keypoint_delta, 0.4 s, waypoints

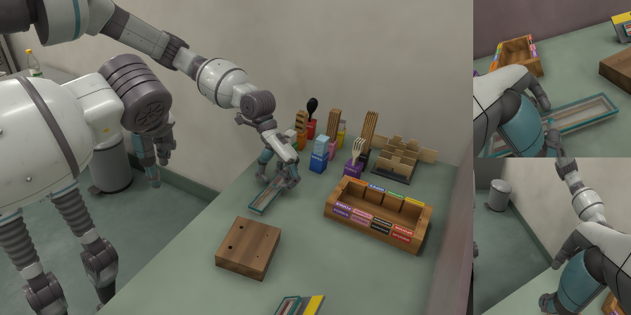R -159 435 569, 0 100 0, 5 0 100, 31, tips 21 23 153, 21 94 155, 9 54 93. L 113 683 803, -16 94 -30, -84 4 55, 23, tips 25 -28 134, 25 -87 135, 9 -55 79. Camera 706, 0 58 81, 100 0 0

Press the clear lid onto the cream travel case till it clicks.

R500500500500500504500500495t500500500i500500500m500500499 L500507500513500492488501508t500496498i501506498m500500500
